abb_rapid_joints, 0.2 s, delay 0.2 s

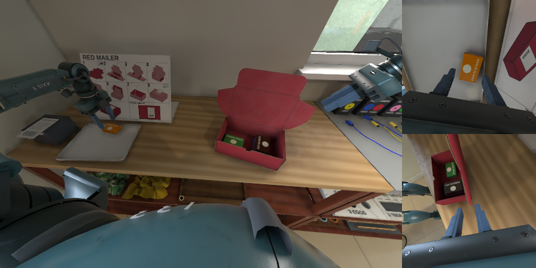R joints 97 39 -84 56 121 -91 -67, 584 -221 209, -2 55 -83, 100 -2 -4, 26. L joints 106 87 -111 84 -89 85 -88, 383 577 63, 0 0 -100, 100 10 0, 57. Torso joints 368. Base. Head 21 46. Camera 104 28 447, 65 25 -72, 35 -94 0
T_ROB_R: MoveAbsJ [96.6,38.6,-84.0,56.4,120.7,-91.1,-66.9], vmax, fine, tool0;
T_ROB_R: g_MoveTo 25.6;
T_ROB_L: MoveAbsJ [106.3,87.0,-111.2,83.5,-88.7,85.1,-88.1], vmax, fine, tool0;
T_ROB_L: g_MoveTo 56.8;
Set_torso [367.9];
Set_base [0.0,0.0,0.0];
Set_head [20.6,45.8];

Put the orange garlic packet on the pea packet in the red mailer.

T_ROB_L: MoveAbsJ [101.7,86.1,-113.2,82.0,-87.5,78.4,-88.9], vmax, fine, tool0;
T_ROB_L: g_MoveTo 56.3;
